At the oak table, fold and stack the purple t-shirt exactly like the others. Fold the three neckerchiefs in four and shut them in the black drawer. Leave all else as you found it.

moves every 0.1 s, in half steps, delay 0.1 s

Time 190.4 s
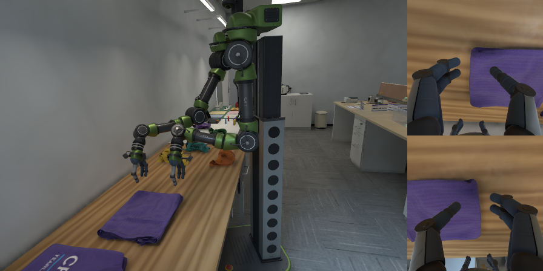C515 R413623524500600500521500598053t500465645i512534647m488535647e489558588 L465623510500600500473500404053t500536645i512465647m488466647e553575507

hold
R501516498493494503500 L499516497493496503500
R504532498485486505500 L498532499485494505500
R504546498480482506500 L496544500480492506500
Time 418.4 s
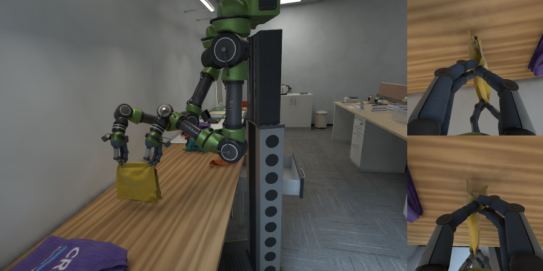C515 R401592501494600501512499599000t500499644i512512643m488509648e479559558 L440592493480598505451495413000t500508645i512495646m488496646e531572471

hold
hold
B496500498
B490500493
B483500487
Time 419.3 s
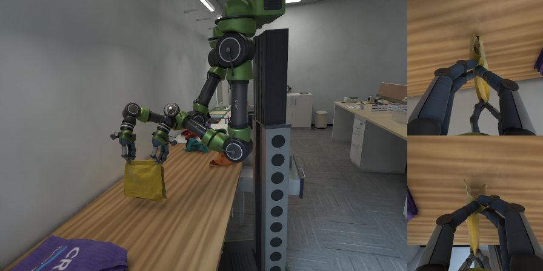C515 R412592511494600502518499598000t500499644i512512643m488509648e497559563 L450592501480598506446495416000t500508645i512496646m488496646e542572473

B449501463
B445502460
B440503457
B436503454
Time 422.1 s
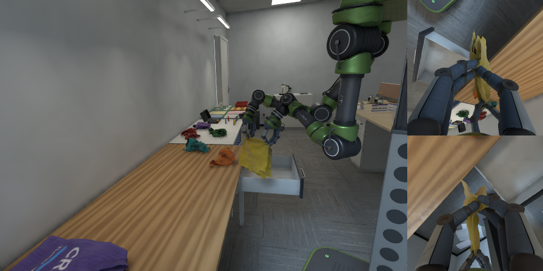C515 R568592585497600506582499557000t500499644i512512643m488509648e664559569 L588592551491598519403495478000t500508645i512496646m488496646e632572473

R504500509 B537465432
B537466432
B534469436
B529474446
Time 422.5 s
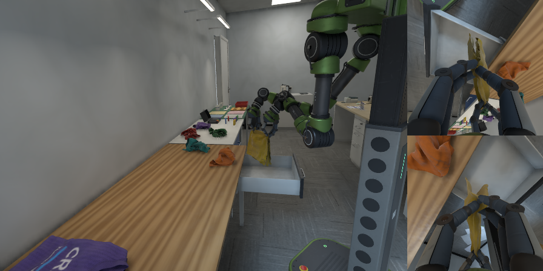C515 R588593631498600505592499539000t500499644i512512643m488509648e679559593 L601593593494598519400495498000t500508645i512496646m488496646e628572505

B522481459
B514489475
hold
hold
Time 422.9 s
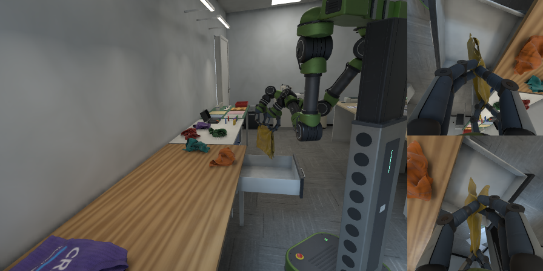C515 R603592651499600505596500529000t500500644i512512643m488509648e686559602 L611592612496598520401494509000t500508645i512496646m488496646e628572519

hold
hold
hold
hold
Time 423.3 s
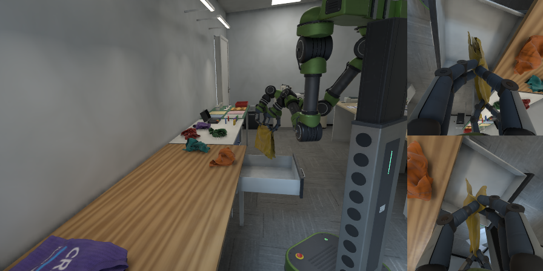C515 R601592649499600506595499530000t500500644i512512643m488509648e685559601 L610592610496598521401495509000t500508645i512496646m488496646e628572518

hold
hold
hold
L500498496
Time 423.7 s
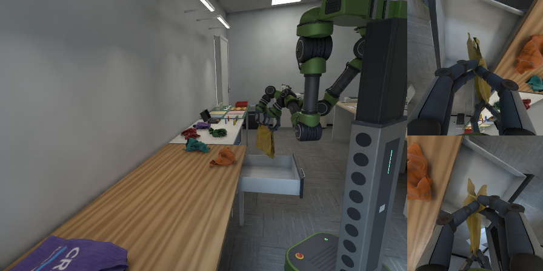C515 R602592650499600506596499530000t500500644i512512643m488509648e686559602 L611592611496598520401495509000t500508645i512496646m488496646e628572518

hold
hold
hold
hold
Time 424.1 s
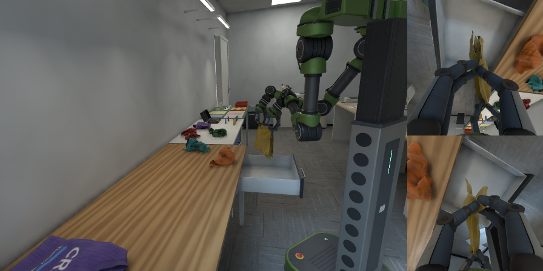C515 R601592650499600506596499530000t500500644i512512643m488509648e685559602 L610592611496598520401495509000t500508645i512496646m488496646e628572519

R501502498 L502502497
R501514498e499514502 L502514497e500516500
R501532498e499532502 L502532497e500534500
R503550499e499548502 L501552498e500548500
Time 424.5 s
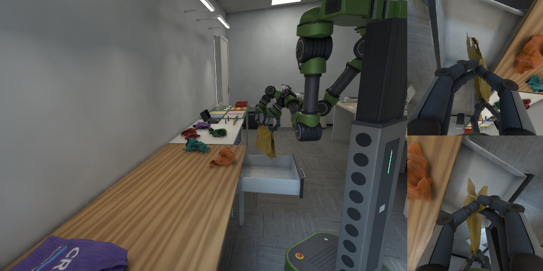C515 R601594650499600506596499530000t500500644i512512643m488509648e686561601 L611594611496598520401495509000t500508645i512496646m488496646e628574518

R503562499e500554500 L501562498e499552497
R502560501e500552500 L501560498e499552497
R501556498e499552502 L502556497e499552497
R501546498e498550503 L502548497e499552502
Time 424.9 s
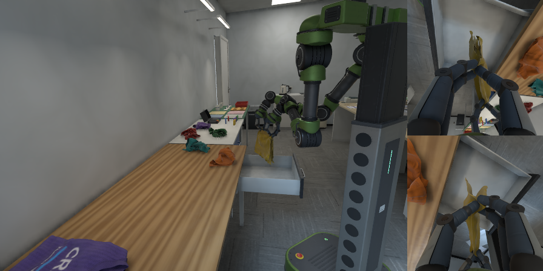C515 R601604650499600506596499530000t500500644i512512643m488509648e686570601 L610604611496598520401495509000t500508645i512496646m488496646e628583518

R501536498e495548504 L502538497e500552507
hold
hold
hold
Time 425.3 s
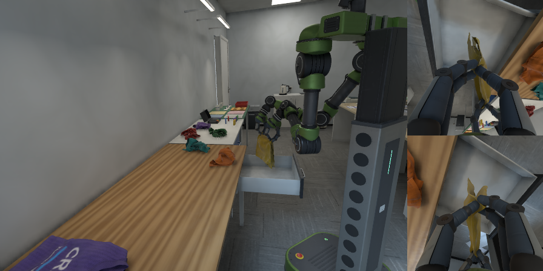C515 R601610650499600506595499530000t500500644i512512643m488509648e685577601 L610610611496598520401495509000t500508645i512496646m488496646e628590519

hold
hold
hold
hold
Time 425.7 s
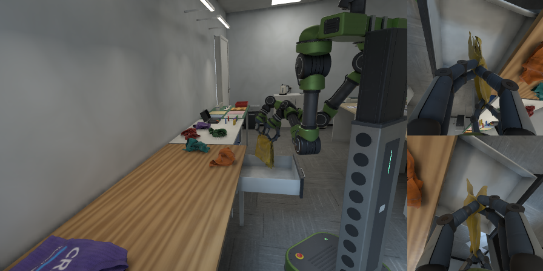C515 R601610650499600506596499530000t500500644i512512643m488509648e685577601 L611610611496598520401495509000t500508645i512496646m488496646e628590519

hold
hold
hold
hold
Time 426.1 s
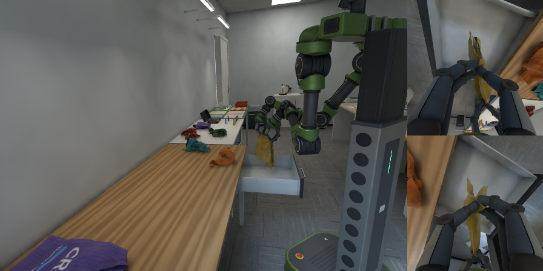C515 R601610650499600506596499530000t500500644i512512643m488509648e685577601 L610610611496598520401495509000t500508645i512496646m488496646e628590519

hold
hold
hold
hold
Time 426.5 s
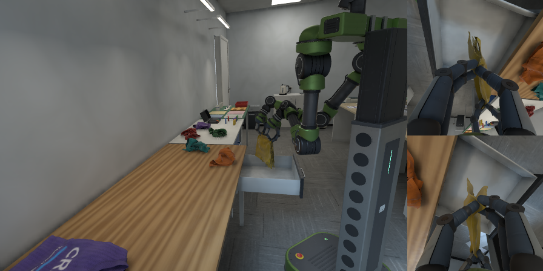C515 R601610650499600506596499530000t500500644i512512643m488509648e685577601 L610610611496598520401495509000t500508645i512496646m488496646e628590519

hold
hold
hold
hold
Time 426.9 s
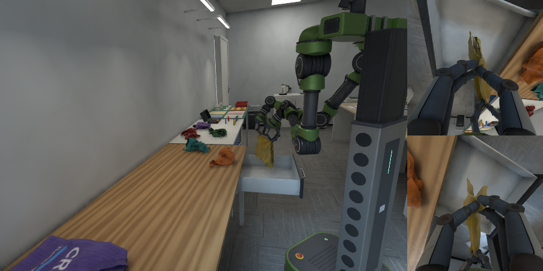C515 R601610650499600506596499530000t500500644i512512643m488509648e685577601 L610610611496598520401495509000t500508645i512496646m488496646e628590519

hold
hold
hold
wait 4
R492506505497506501500 L482508503498506499500
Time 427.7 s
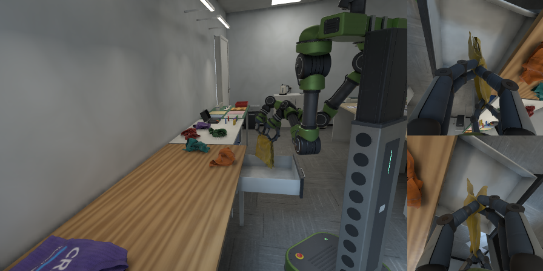C515 R601610650499600506596499530000t500500644i512512643m488509648e685577601 L610610611496598520401495509000t500508645i512496646m488496646e628590519

R483516513497512501500 L461516506497512501500
R475522517496516500500 L445524508496516500500
R472524518497518501500 L442526511496516500500
R473524516497518501500 L442526511496516500500
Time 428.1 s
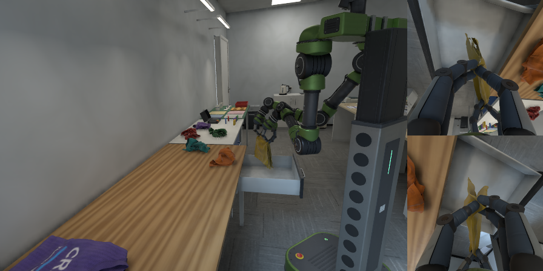C515 R598613652500600504598500522000t500500644i512512643m488509648e683575603 L603613613498598518401495516000t500508645i512496646m488496646e628590519

R474526515497518501500 L442526511494518501500
R474524515496518500500 L440526512494518501500
R474524515496518500500 L440524512496518502500
R474524515496518502500 L439524514497518501500
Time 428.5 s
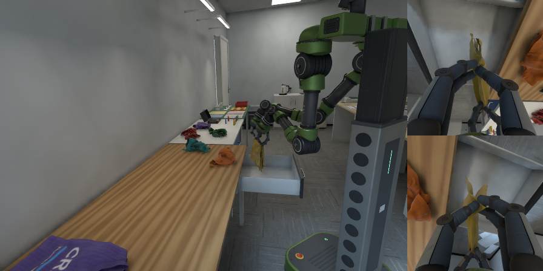C515 R593618655500600501599500512000t500500644i512512643m488509648e680572605 L593618615500599515404496526000t500508645i512496646m488496646e627590522

R474524515496518502500 L439526514496518500500
R474524515497518501500 L439526514496518500500
R473524514497518501500 L439526514494516501500
R474524512497518501500 L441526515496516502500
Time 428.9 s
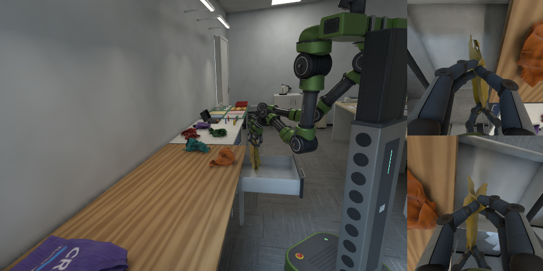C515 R588622658500600498600500501000t500500644i512512643m488509648e676569607 L583622618502599512407498536000t500508645i512496646m488496646e625589526

R475526510497516501500 L443526516496516502500
R480530509497512501500 L455532512497512501500
R484536507 L471538505
R488542504 L483544501
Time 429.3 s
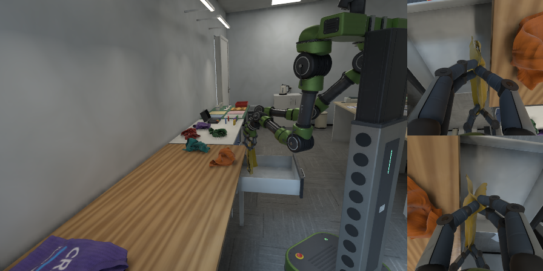C515 R584628659500600496600500493000t500500644i512512643m488509647e672565610 L574628620503599510410498543000t500508645i512496646m488496646e623589529

R489544503 L488546500
R490544501 L490546501
R492542502 L490544501
R494528501 L493532500
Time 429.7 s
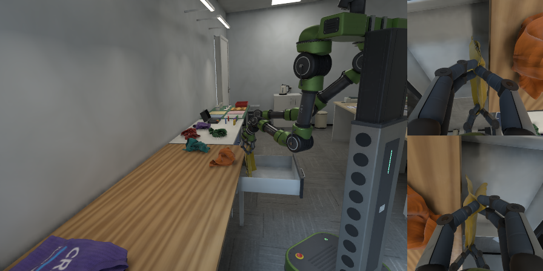C515 R582635660500600496600500493000t500500644i512512643m488509647e669561611 L572635621503599510410498543000t500508645i512496646m488496646e623589529

R500514500
hold
hold
hold
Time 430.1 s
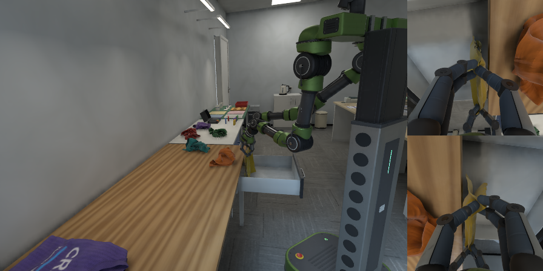C515 R581637660499600497600500493000t500500644i512512643m488509647e668560612 L572637621503599510410498543000t500508645i512496646m488496646e623589529

hold
hold
hold
hold
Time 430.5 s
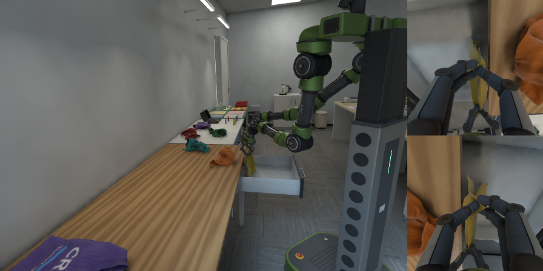C515 R581638660499600497600500493000t500500644i512512643m488509648e668560612 L572638621503599510410498543000t500508645i512496646m488496646e623589529

hold
hold
hold
hold
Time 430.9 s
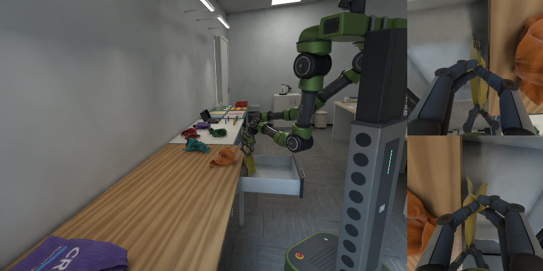C515 R581637660499600497600500493000t500500644i512512643m488509647e668560612 L572638621503599510410498543000t500508645i512496646m488496646e623589529

hold
hold
hold
hold
